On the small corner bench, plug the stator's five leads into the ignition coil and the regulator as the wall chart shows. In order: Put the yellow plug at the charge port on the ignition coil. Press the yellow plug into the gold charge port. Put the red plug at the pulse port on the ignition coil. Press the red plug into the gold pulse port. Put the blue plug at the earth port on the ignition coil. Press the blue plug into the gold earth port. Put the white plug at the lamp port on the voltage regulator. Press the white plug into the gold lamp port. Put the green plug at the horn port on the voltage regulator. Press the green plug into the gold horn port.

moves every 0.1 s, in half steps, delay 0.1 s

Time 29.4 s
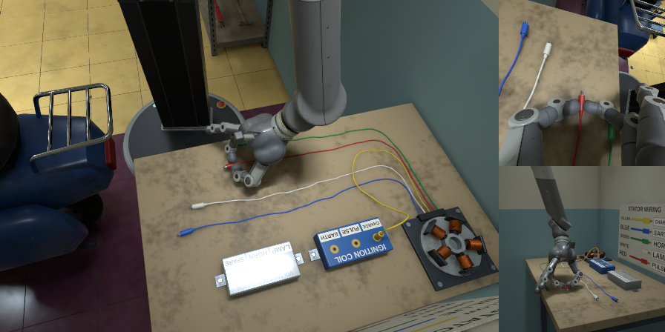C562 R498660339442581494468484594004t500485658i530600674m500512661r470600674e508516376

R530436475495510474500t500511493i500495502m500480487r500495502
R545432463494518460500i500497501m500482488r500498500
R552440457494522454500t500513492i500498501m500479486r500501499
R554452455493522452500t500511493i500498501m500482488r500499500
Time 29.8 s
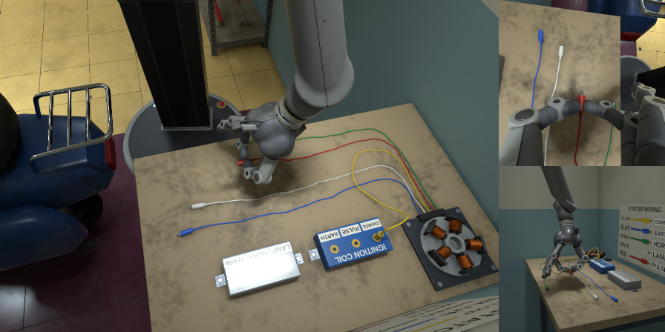C562 R506646333461592495475494597004t500485658i530596676m500512661r470595676e498502376

R556464456493520450500t500513492i500498500m500479486r500497501
R556470456493520450500t500515490i500499500m500476483r500498501
R556476454493522448500t500517488m500473480
R556480454493522448500t500519487m500470477
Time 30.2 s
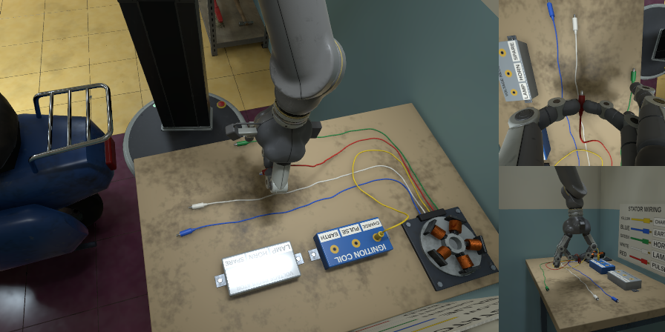C562 R519638324495600494491506599004t500485658i530594677m500512661r470594677e482492371

R556484456493522448500t500521485m500467474
R556488456493520448500
R556492454493520448500t500522485
R558496454491520449500m500466474
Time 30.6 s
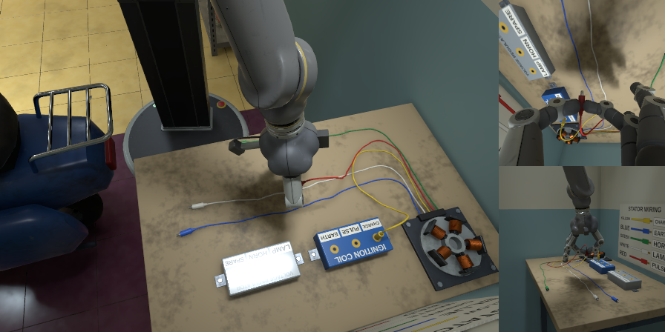C562 R533635314530594486511511599004t500485658i530594677m500512661r470594677e466492364

R562500454491522449500
R566504451493522448500
R569512447493520448500
R571520445491520449500
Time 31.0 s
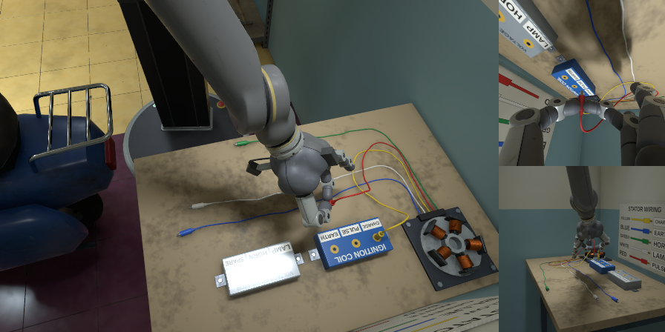C562 R548635303559577474531508595003t500485659i530594677m500512661r470594677e451504352

R567530449492518457500
R558540458493514469500
R543542472496508480500
R525538486
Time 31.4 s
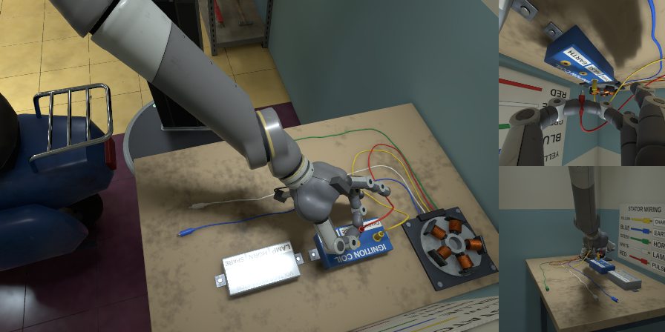C562 R562641292573558463543502590003t500485659i530594677m500512662r470594677e444531343

R511522493
Rt500520485m500468474
Rt500517488i500497501m500472479r500498501
Rt500514491i500494502m500476484r500495502
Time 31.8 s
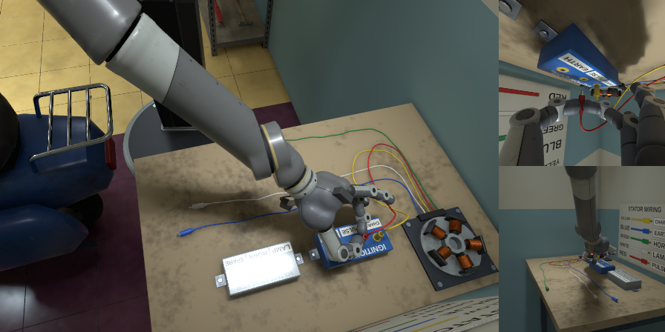C562 R564645291574556463544502590003t500485659i530594677m500512661r470594677e444539341

Rt500511493m500481488r500496501
Ri500499500m500482488r500499500
Ri500503499
Ri500504499r500503499
R500502500
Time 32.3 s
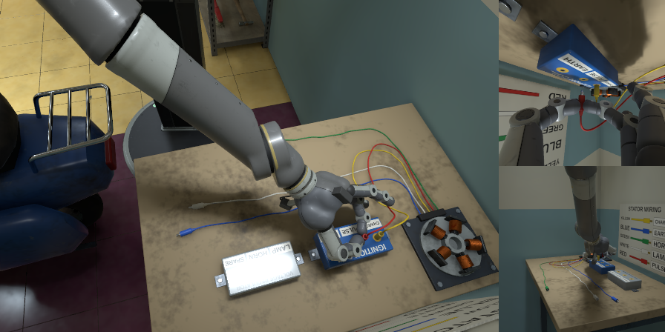C562 R564645291574556463544502590003t500485659i530590678m500512662r470591678e444540341

R500510502500498500500
R500518502i500501499r500502499
R498518502
R500516502
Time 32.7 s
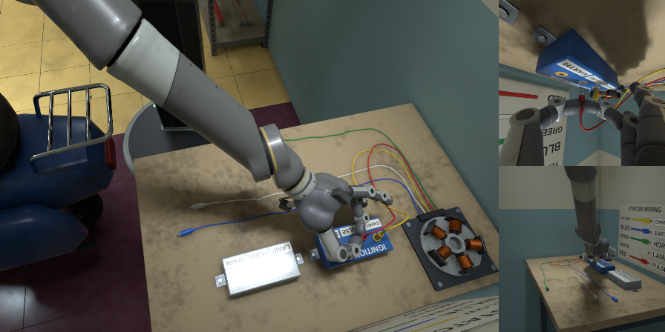C562 R564647291574556463543502590003t500485659i530593677m500512662r470593677e444542341

R500512500
R500508500
R500506500
R500504500
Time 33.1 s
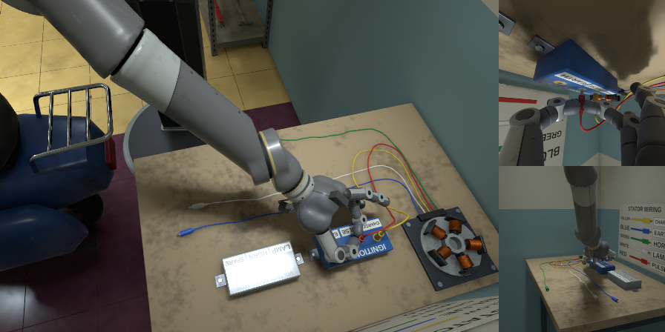C562 R564650291575556464543502590003t500485659i530594676m500512662r470594677e444544341

R500504500
R498504500
R498504500t500512492i500501500m500480487
Rt500514491m500477484
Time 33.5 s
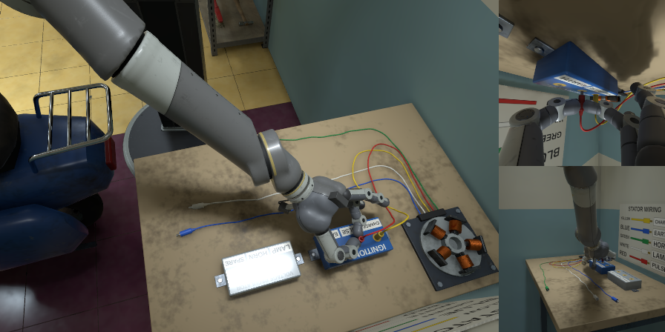C562 R564651291575556463543502590003t500485659i530594676m500512661r470594676e444545341

R498506500t500516489m500474481
Rt500518488m500471479
R498506500t500520486m500469476
R498508500t500521484m500466472
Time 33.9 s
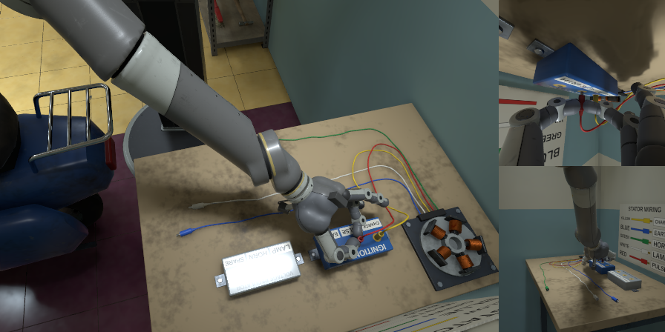C562 R564651291575556463543502590003t500485659i530595676m500512661r470594676e444546341

R498510500
R498510500
R498512500
R498512500
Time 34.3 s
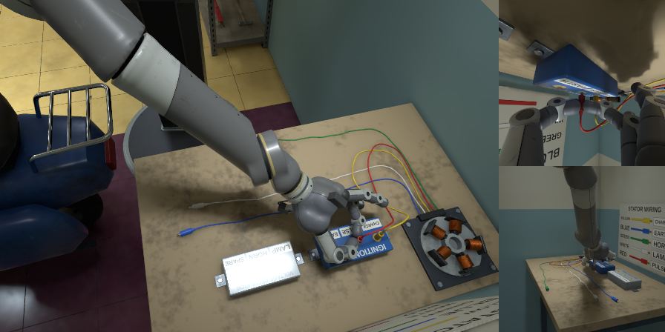C562 R564651291575555463543502590003t500485659i530595676m500512661r470594676e444546341

hold
hold
hold
R500506500
R502502500t500517489m500473481
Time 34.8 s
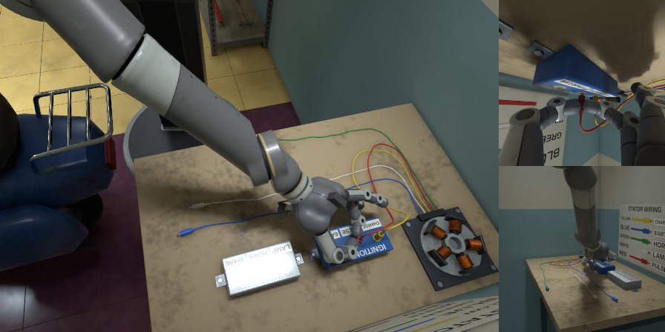C562 R564651291575555463543502590003t500485658i530595676m500512661r470594676e444546341

Rt500506497m500490495
Rt500499500m500501500
Rt500498500m500502500
Rt500496500m500504500
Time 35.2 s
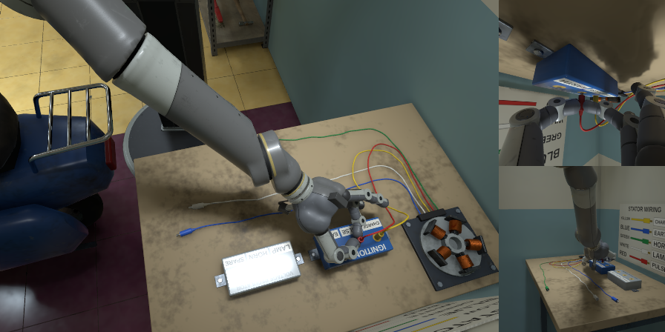C562 R564651291575556463543502590004t500485659i530595676m500512661r470594676e444546341

Rt500495500m500505500
Rt500494499i500514492m500506499r500515492
Rt500496499i500517491r500517491
Ri500517490r500520487
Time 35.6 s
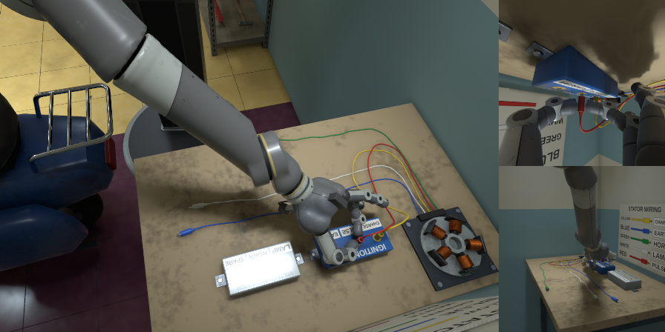C562 R564652291575556464543502590013t500481658i530597675m500517661r470597675e444546341

Ri500515490r500516489
R500498498i500513490r500513490
R502488498i500511492r500509493
R506478497
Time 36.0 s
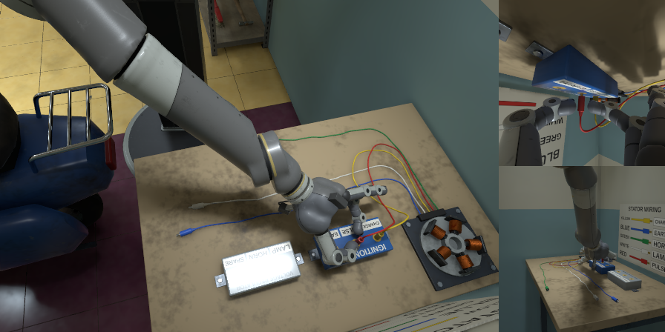C562 R564652291575556464543502590018t500478657i530618662m500519660r470620661e444546341

R508482497
R510492497t500501500i500501499r500501499
hold
R502498500
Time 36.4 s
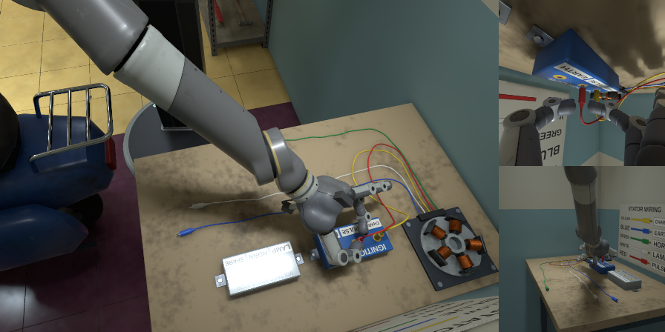C562 R566648290575556463543502590018t500478658i530624657m500520660r470624657e446543341

hold
Rt500505500m500494499
hold
Rm500495500
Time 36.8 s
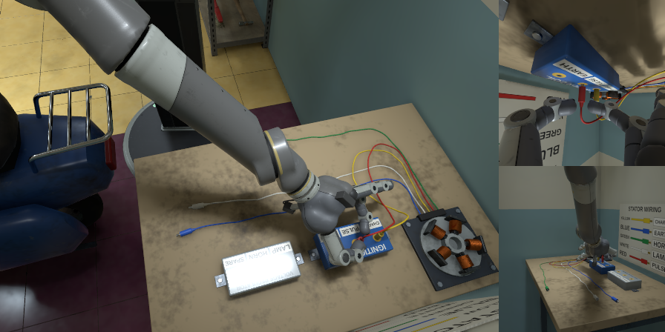C562 R566648290575556463543502590016t500480658i530624657m500519660r470625657e446543341

Rt500503500m500495500
Rt500503500m500495500
Rt500503500m500495500
Rt500504500m500500501
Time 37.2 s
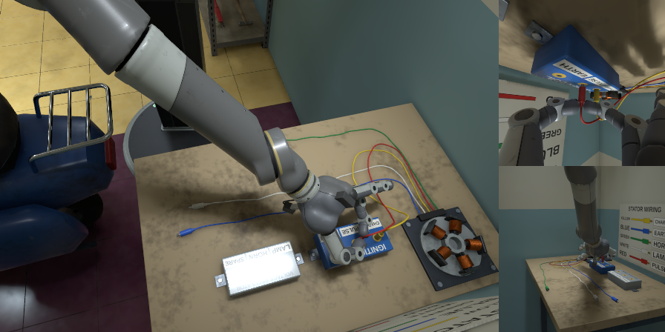C562 R566648290575556463543502590004t500484658i530624657m500512660r470625657e446543341

Rt500505496i500497502m500490494r500497502
Rt500513492i500493506m500478486r500493506
Rt500519487i500493506m500469477r500493506
R500502500i500492506r500492506
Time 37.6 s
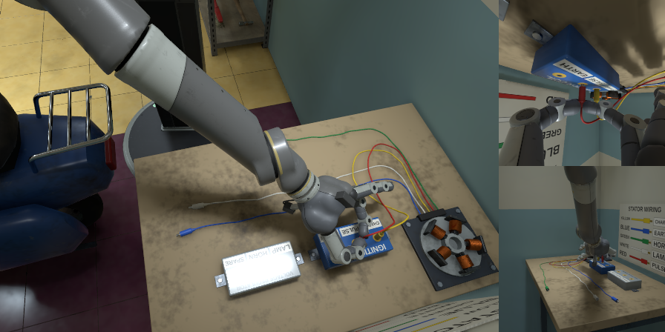C562 R566648290575556463543502590002t500486658i530622659m500511660r470622659e446543341

R498506500t500521486i500492506m500468475r500492506
R496510500i500492506r500492506
R496514500i500492505r500492505
R496520502i500492505r500492505
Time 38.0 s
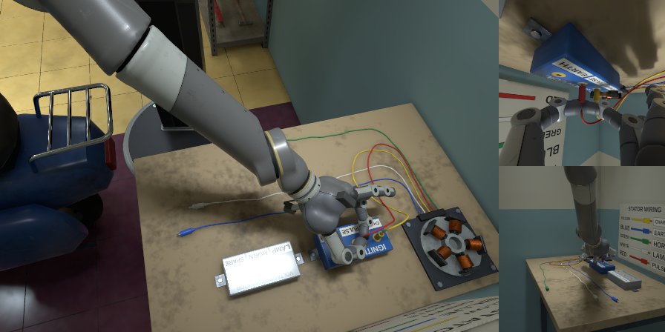C562 R567648290575555463543502590000t500487657i530612667m500509660r470612667e446544341

R496522502i500492505r500492505
R496526502i500492505r500492505
R496528502i500492504r500493504
R496524502
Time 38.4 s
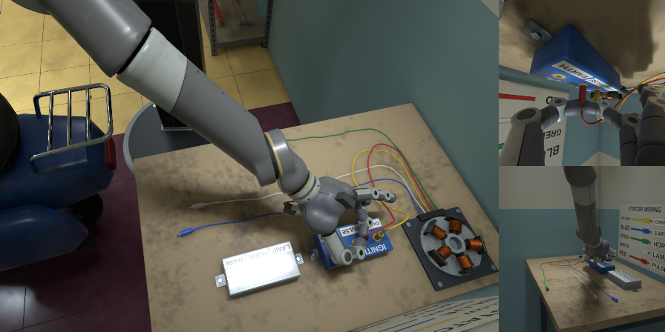C562 R567649290575555463543502590000t500488657i530603673m500509659r470603673e446545341

hold
Ri500497501r500498501
hold
hold
R494514503
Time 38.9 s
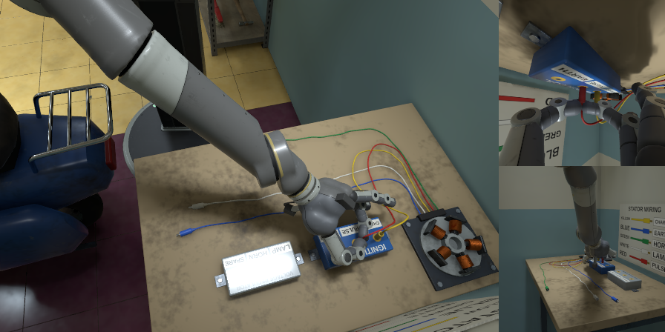C562 R567649290575555463543502590000t500488657i530595676m500509659r470598675e447545341

R494508503
R494502503
R494500503
hold
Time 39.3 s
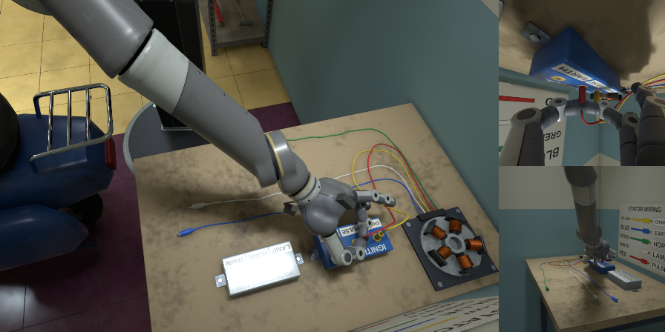C562 R567649290575556464543502590000t500488657i530595676m500509659r470598676e447544341

hold
Rt500514490i500507497m500476483r500506496
R496500502t500502497i500520489m500493495r500519488
Rt500494500i500522486m500506500r500520487
Rt500493501i500522484m500508501r500519487
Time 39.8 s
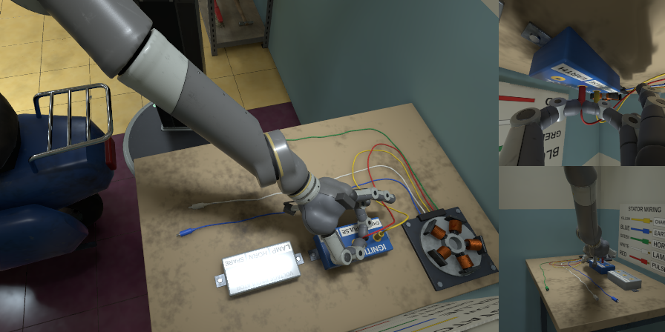C562 R567649290575556463543502590000t500486657i530607670m500510660r470608669e446544341

Rt500494501i500514489m500509501r500513490
Rm500505501
Rt500499500
Rm500499500r500501499
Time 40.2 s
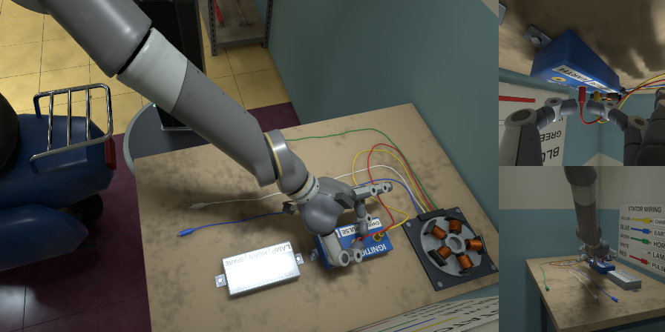C562 R566649290575556464543502590014t500480658i530625657m500518660r470625657e446544341

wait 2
R486492505
R471482511
R455474514500496504500
R442474520501494512500
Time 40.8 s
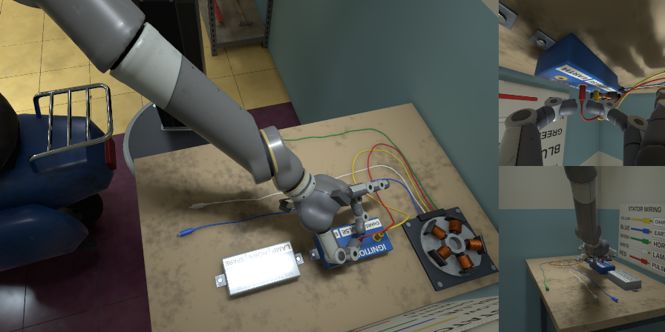C562 R563647291574556463543502590013t500480658i530625657m500517660r470625657e444541341

R432474519503488528500
R423476518506482542500
R423480514507478548500
R427488513509478547500
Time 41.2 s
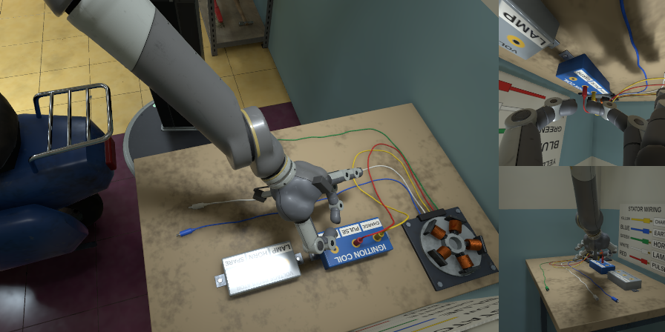C562 R548642295565570471534508594013t500480658i530625657m500517660r470625657e442521345

R431492509509480547500
R434494506507480550500e563442532
R438496506507478550500e571456531
R440496506507478550500e569472525
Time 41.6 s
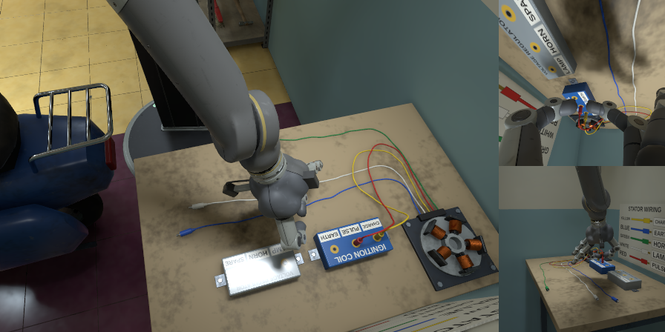C562 R532641298541590483515512598013t500480658i530625657m500517660r470625657e451506351

R438500504507480550500
R438502504507480550500
R440504504507480550500
R440504504505480550500
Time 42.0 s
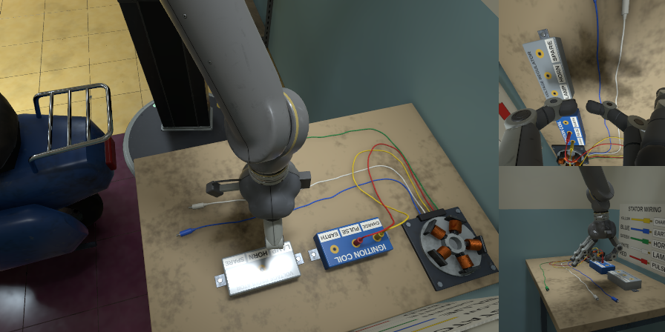C562 R517641299509599492494509599013t500480658i530625657m500517660r470625657e463502356

R438508504505480550500
R436514502507480550500
R432520501507480550500
R430522501505480550500
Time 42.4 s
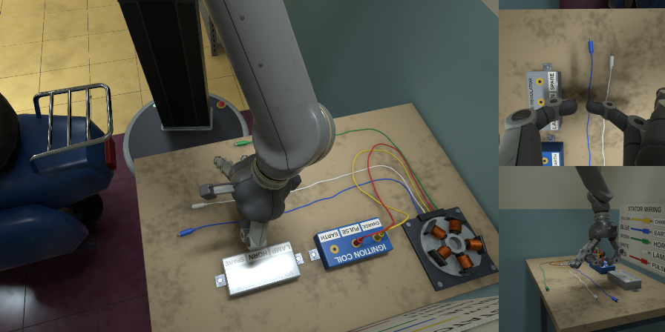C562 R502643300475597495477500597013t500480658i530625657m500517660r470625657e476506358

R432528501505480546500
R438536500504484538500
R454538499503490526500
R470532501
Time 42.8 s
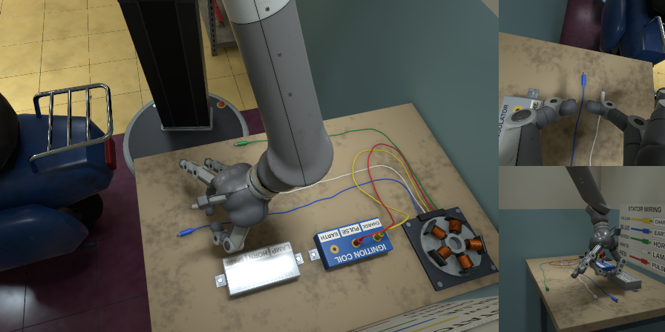C562 R486648300446584492466487593013t500480658i530625657m500517660r470625657e486516359

R486518501500498504500
hold
R500502500
hold
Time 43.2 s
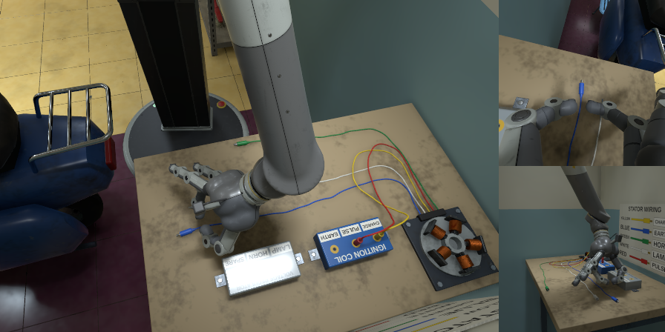C562 R482653299442581492465484592013t500480658i530625657m500517660r470625657e488521358

hold
hold
R482512498
R465526495
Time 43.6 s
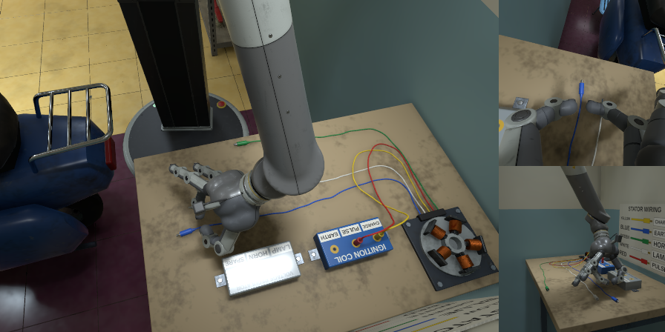C562 R482653299442581491464484592013t500480658i530625657m500517660r470625657e488521358

R461534494498498500500
R467536493
R480534498
R490528499
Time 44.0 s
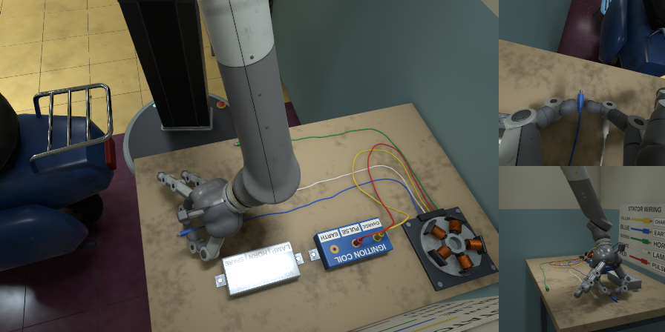C562 R474661298442581491464485592013t500480658i530625657m500517660r470625657e486524356

R496514498
hold
Rt500503501m500495500
Rt500504501
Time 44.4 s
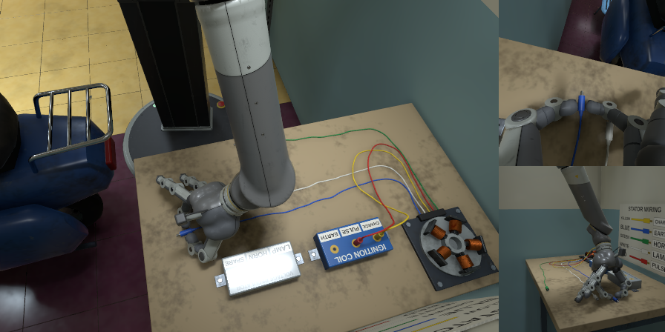C562 R473663298442581490464485592012t500481657i530625657m500517660r470625657e486527355

Rm500495500
Rt500504501m500494500
Rt500499500m500499499
Rt500506496i500496503m500487492r500497502
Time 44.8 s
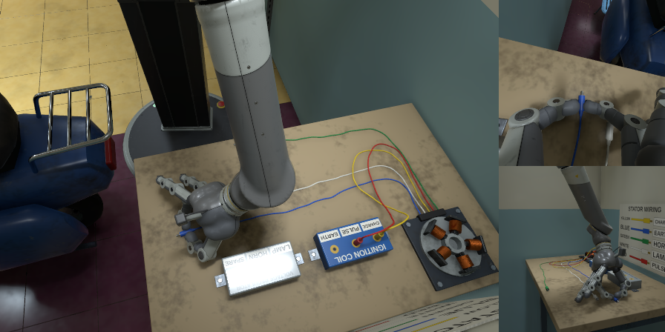C562 R473663298442581490464485592004t500484658i530625657m500512661r470625657e486527355

Rt500514490i500493506m500476482r500494505
Rt500520486i500493506m500468474r500493506
Ri500492506m500468475r500492506
Rt500521486i500492506m500467474r500492506
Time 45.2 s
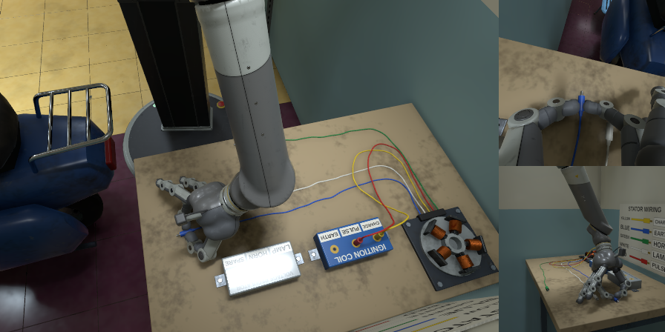C562 R473663298442581490464485592004t500484657i530619662m500512660r470619662e486527355

Ri500492506r500492506
Ri500492505r500492505
Ri500492505r500492505
Ri500492505r500492505
